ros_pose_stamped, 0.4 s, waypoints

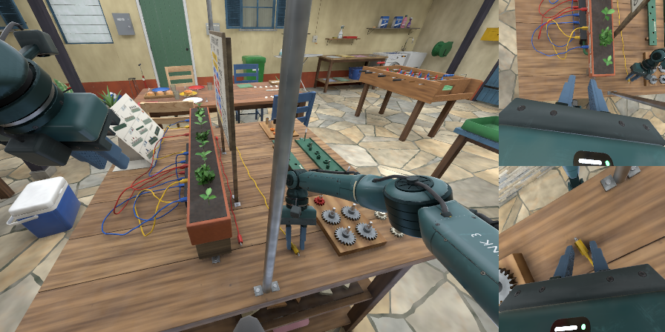R 474 -145 22, -51 1 -86, 4 100 -1, 30. L 371 218 410, 50 0 -86, -1 -100 0, 25. Base. Head 0 35. Camera 117 0 580, 82 0 -58, 0 -100 0
right_pose: {position: {x: 0.4736, y: -0.1452, z: 0.0221}, orientation: {x: -0.019, y: -0.964, z: -0.001, w: 0.264}}
right_gripper: {position: 0.0303}
left_pose: {position: {x: 0.3714, y: 0.2177, z: 0.4096}, orientation: {x: -0.965, y: 0.003, z: -0.261, w: 0.001}}
left_gripper: {position: 0.0253}
base: {forward: 0.0000, left: 0.0000, turn_left: 0.000}
head: {pan: -0.002, tilt: 0.618}

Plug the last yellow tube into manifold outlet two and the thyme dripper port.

right_pose: {position: {x: 0.4740, y: -0.1450, z: 0.0173}, orientation: {x: -0.020, y: -0.965, z: -0.001, w: 0.263}}
base: {forward: 0.0000, left: 0.0001, turn_left: 0.000}
